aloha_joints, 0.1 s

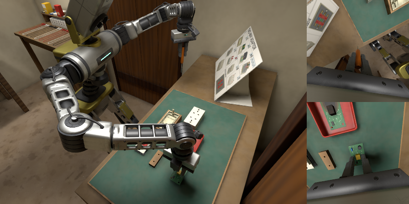R joints 92 37 -102 68 -84 81 -50, 556 -259 50, 0 0 -100, 99 -17 0, 22. L joints 108 55 -84 107 107 -107 4, 399 240 236, 0 1 -100, -79 -62 -1, 15. Torso joints 362. Base. Camera 618 -555 668, -33 65 -68, 91 41 -5
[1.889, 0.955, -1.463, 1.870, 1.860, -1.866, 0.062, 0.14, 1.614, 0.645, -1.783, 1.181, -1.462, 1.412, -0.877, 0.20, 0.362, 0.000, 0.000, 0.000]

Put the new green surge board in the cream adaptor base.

[1.889, 0.955, -1.463, 1.871, 1.860, -1.866, 0.062, 0.00, 1.594, 0.643, -1.786, 1.178, -1.472, 1.391, -0.876, 0.20, 0.362, 0.000, 0.000, 0.000]
